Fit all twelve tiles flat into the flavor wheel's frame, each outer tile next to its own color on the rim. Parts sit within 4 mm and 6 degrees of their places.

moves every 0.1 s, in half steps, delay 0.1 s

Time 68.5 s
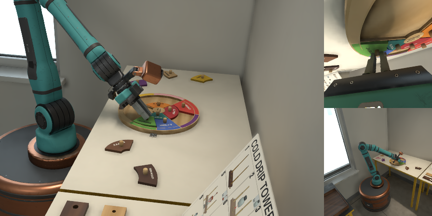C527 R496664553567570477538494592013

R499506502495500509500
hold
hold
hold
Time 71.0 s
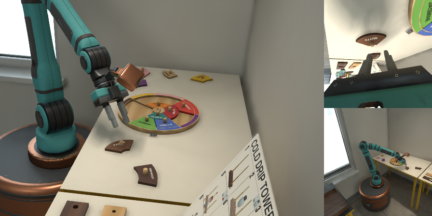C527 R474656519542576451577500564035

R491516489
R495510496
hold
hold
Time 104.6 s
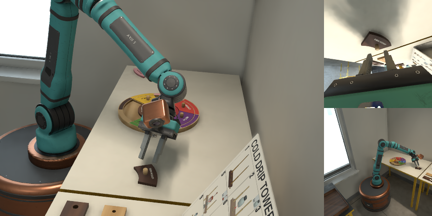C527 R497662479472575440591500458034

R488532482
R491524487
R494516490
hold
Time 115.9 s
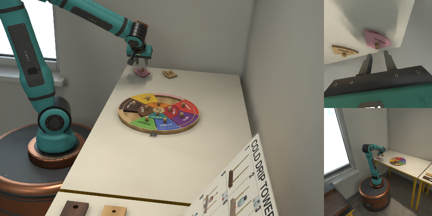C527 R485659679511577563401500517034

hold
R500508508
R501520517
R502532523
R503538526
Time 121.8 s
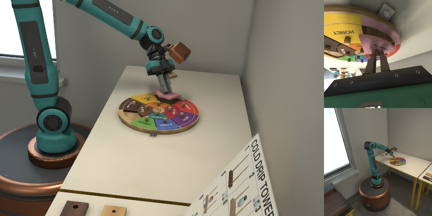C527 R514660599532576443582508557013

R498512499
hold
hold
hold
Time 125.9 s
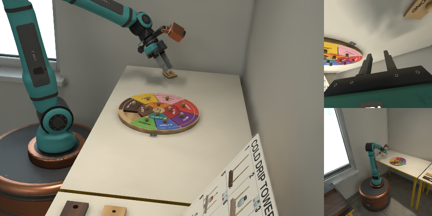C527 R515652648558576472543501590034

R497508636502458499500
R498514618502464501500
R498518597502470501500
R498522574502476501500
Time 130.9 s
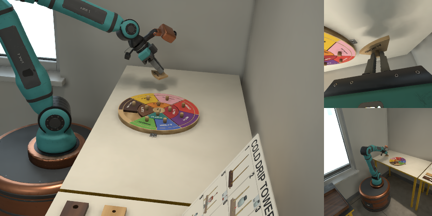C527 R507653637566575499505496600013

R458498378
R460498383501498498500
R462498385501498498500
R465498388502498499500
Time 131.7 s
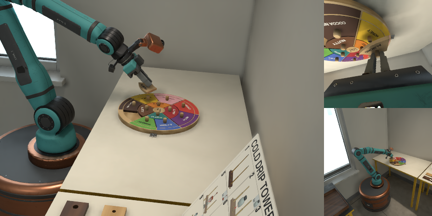C527 R495653598568573503502493600013

R464502386500498500500
R464504386502498501500
R464510386502498501500
R466514393502498499500
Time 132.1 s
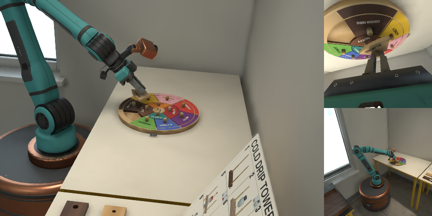C527 R490653583568573505501493600013

R471522405
R477532425
R484538448
R489538472
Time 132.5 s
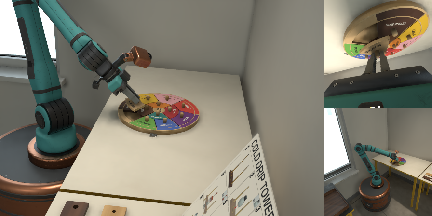C527 R485657568569572506500492600013

R495528488
R497518497500498500500
hold
hold
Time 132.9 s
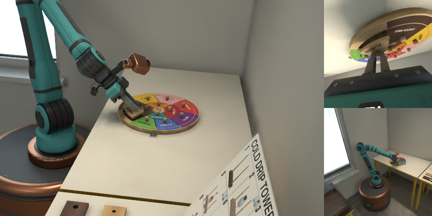C527 R484662566569572506500492600013

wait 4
R499498502
hold
hold
R497502503
R497504503
R497508503
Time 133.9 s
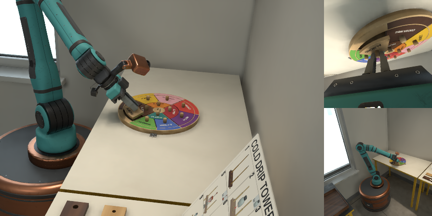C527 R484662566569572506499492600013

R498510501
R497510497
R496506493
R498506493499502502500
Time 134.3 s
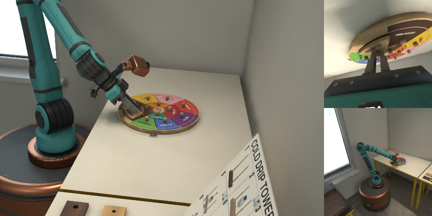C527 R484664566569572507499492600013

R499506496497502503500
R500508500490500506500
R499510504485500508500
R499508504485500508500
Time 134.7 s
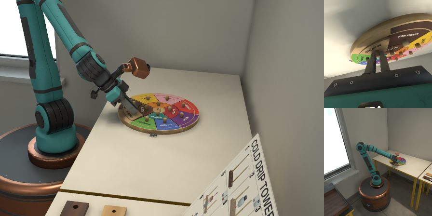C527 R484665565568573505500493600013

R499506504
hold
hold
hold
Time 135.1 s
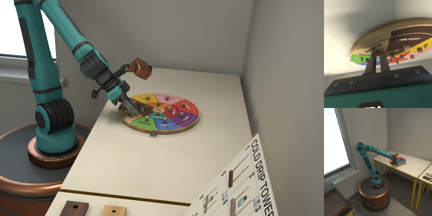C527 R484666566565576500500500600013

R500500500500500500521
hold
hold
R498498501
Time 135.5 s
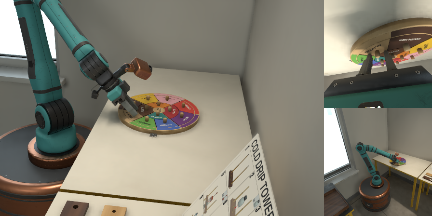C527 R484667566565576500500500600034

R498494501
R498482501
R498464501
R496440507499502502500
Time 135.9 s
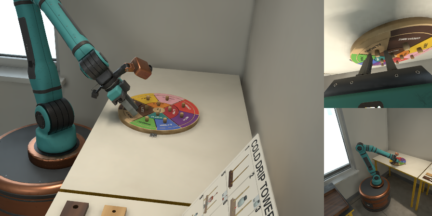C527 R484666566565576500500500600034

R493420517499508502500
R487402538499516502500
R481394559499526502500
R475402574499532504500
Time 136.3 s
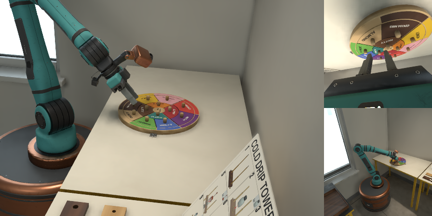C527 R483653569564577497505500600034

R473418580501536504500
R475438574501534502500
R480452563502532501500
R484464550502526501500
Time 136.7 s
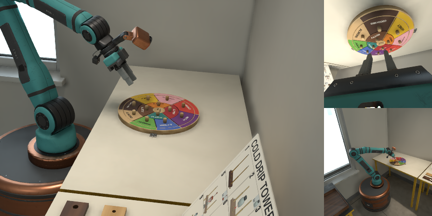C527 R479640582560578484525500597034

R487472540502520501500
R489480530500514500500
R494488521500510500500
hold
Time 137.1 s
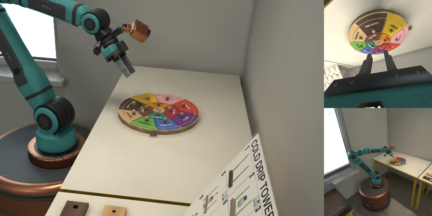C527 R477637588558579479534500594034

R498496506
hold
hold
hold
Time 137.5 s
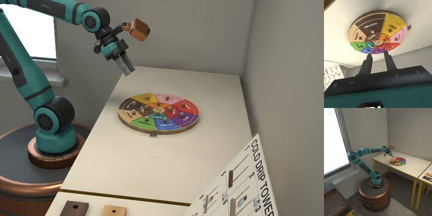C527 R477636589558579478536500593034

hold
hold
R502500501
hold
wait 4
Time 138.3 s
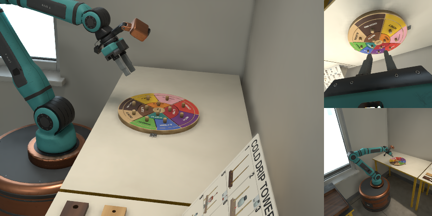C527 R477636589558579478536500593034

hold
hold
hold
hold
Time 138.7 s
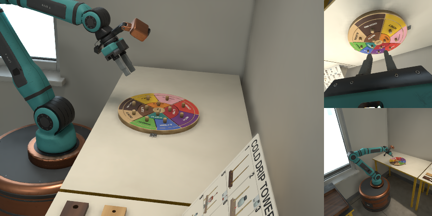C527 R477636589558579478536500593034

hold
hold
hold
hold
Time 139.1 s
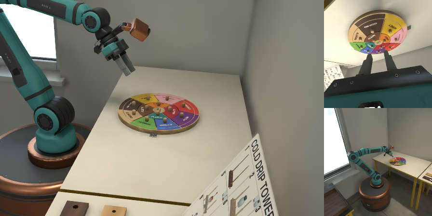C527 R477636589558579478536500593034

done
